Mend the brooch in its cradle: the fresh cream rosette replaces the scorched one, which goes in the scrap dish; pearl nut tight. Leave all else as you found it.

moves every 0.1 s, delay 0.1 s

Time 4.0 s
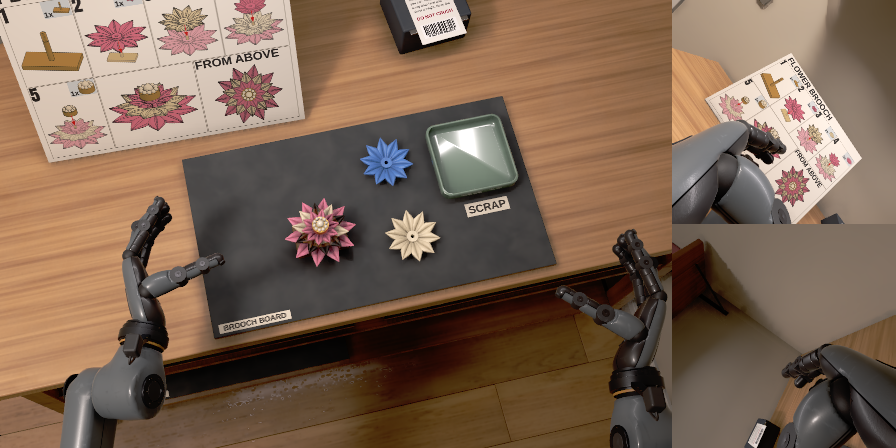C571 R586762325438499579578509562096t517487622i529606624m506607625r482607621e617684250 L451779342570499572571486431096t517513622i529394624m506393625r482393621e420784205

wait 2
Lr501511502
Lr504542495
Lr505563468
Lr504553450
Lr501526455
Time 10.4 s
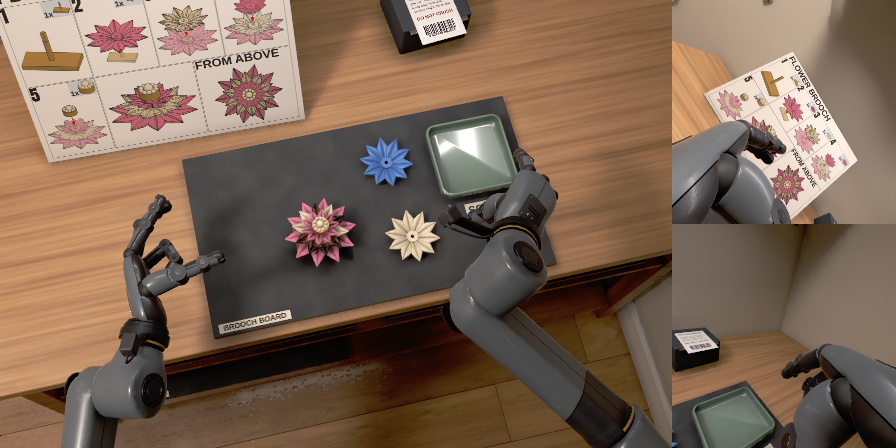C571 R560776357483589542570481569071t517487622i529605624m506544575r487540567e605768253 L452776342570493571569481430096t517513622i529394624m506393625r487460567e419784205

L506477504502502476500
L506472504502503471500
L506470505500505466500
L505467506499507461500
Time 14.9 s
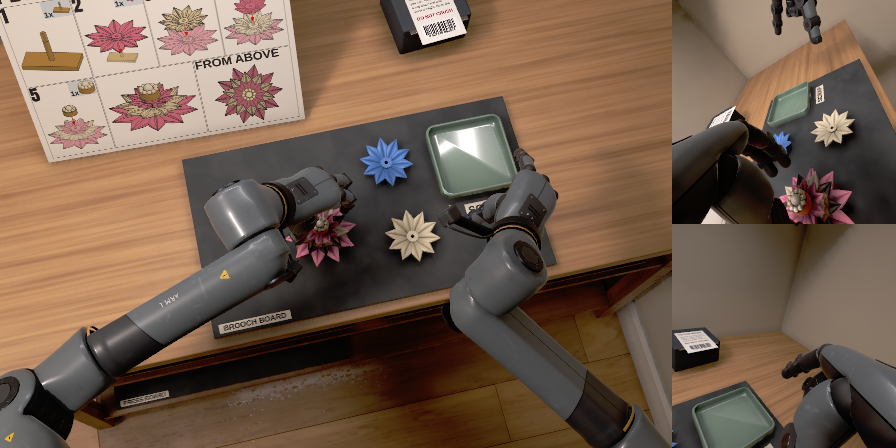C571 R560776357483589542570481569071t517487622i529605624m506544575r487540567e605768253 L497795354503600503423504437063t517496624i527418625m506417625r487460567e409759279

L498502501500544500500t500490500i500505500m500505500
L499501501500548499500t500489500i500504500m500505500
L501500501500551499500t500488500
L501500501500551499500t500498500m500501500
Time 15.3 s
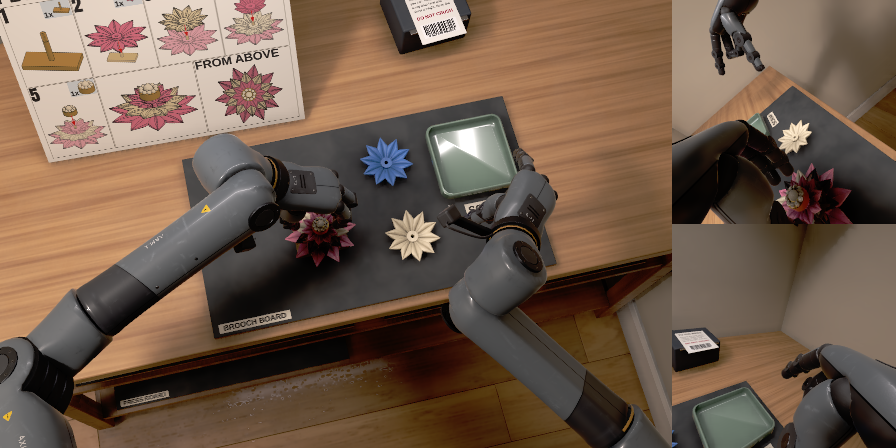C571 R560776357483589542570481569071t517487622i529605624m506544575r487540567e605768253 L496796354504600500400504494044t517487624i526427625m506427625r487460567e413750287

L501500500500549500500t500493499i500505499m500505499r500500499
L501500499500539500500t500498500i500501500m500501500r500501500
L500500499500528500500t500495500r500501500
L499500499500515501500t500491499i500503499m500503499r500500499
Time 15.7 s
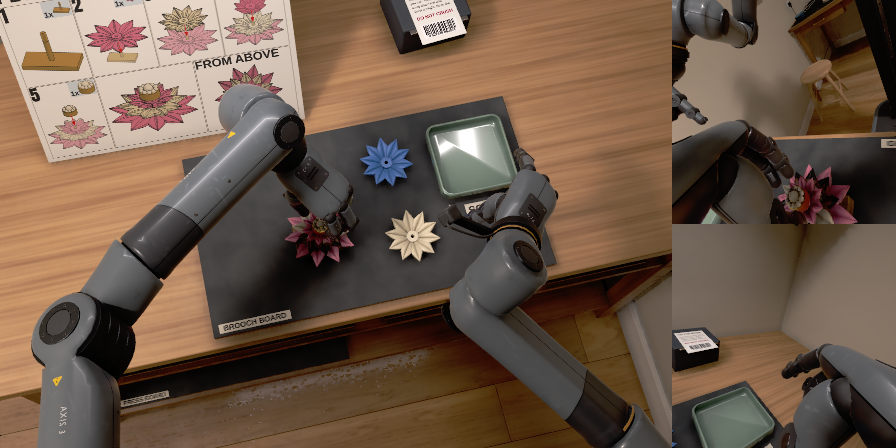C571 R560776357483589542570481569071t517487622i529605624m506544575r487540567e605768253 L496796354504600498420505560032t517480623i526431624m506431624r487460566e432742298

L500500500500505501500t500498500i500499500m500499500r500499500
hold
Lr500500501
hold
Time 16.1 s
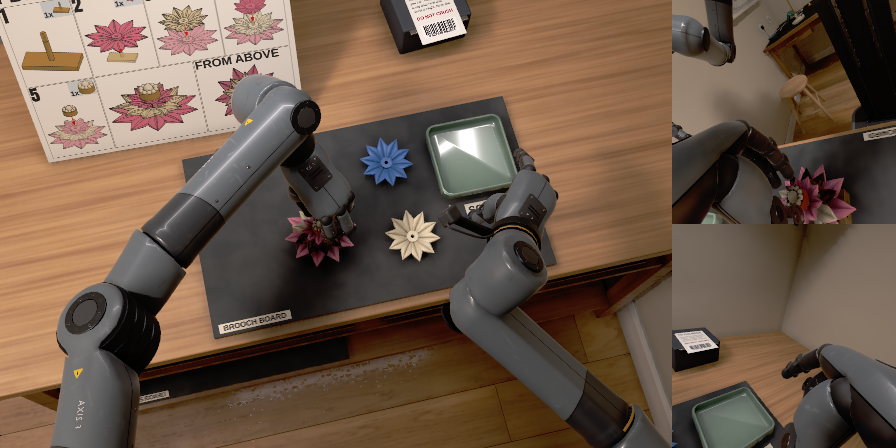C571 R560776357483589542570481569071t517487622i529605624m506544575r487540567e605768253 L496796354503600497429504570030t517476623i526430625m506430624r487459566e438740299

L500503500
L500505500
L500506499
L500505500t500497500i500503500m500502500
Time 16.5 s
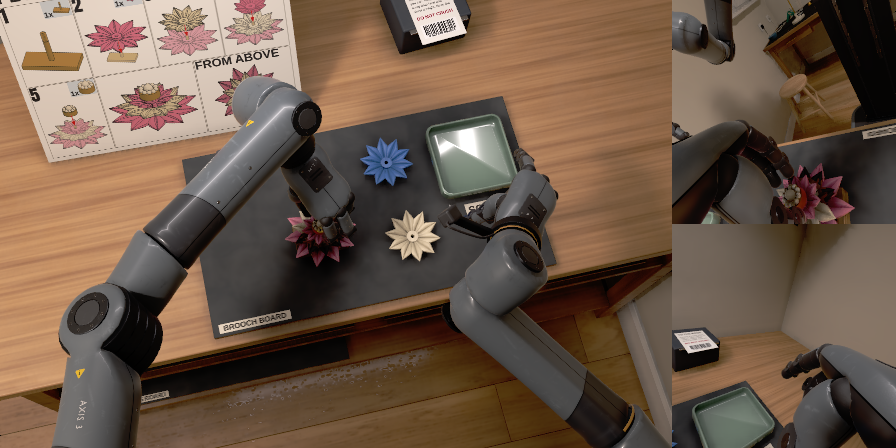C571 R560776357483589542570481569071t517487622i529605624m506544575r487540567e605768253 L496798354503600497429504570031t517477624i526430625m506430624r487460567e438740299

L500503500t500494500i500505500m500505500
L500501500
Lt500495500i500505500m500505500
Lt500499500i500501500m500501500
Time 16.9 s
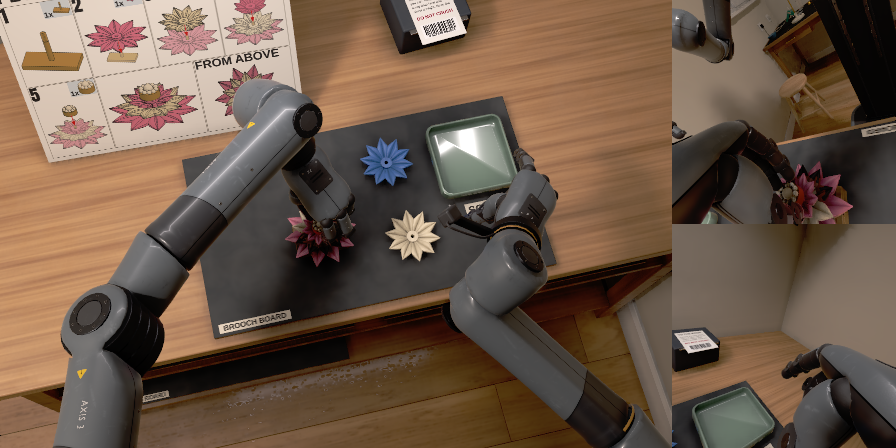C571 R560776357483589542570481569071t517487622i529605624m506544575r487540567e605768253 L496799354503600497429504570022t517472624i525434625m506434624r487460567e439741299

Lt500495498i500502499m500501499r500500498
Lt501490497i500504498m500503498r500500497
Lt501492498m500502499
Lt500495499i500504499m500502500r500500497
